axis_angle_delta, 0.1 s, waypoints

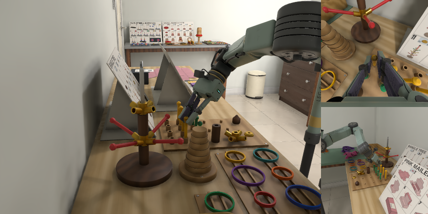R 572 -335 85, 70 -3 -71, -4 -100 0, 14. Base. Camera 1105 224 399, -57 -75 -34, -80 60 0

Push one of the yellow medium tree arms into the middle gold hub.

position: 0.2 0.2 2.8; rotation: -0.15 -0.63 -0.76 0.1; gripper: 0.0
base: 0.0 0.0 0.0
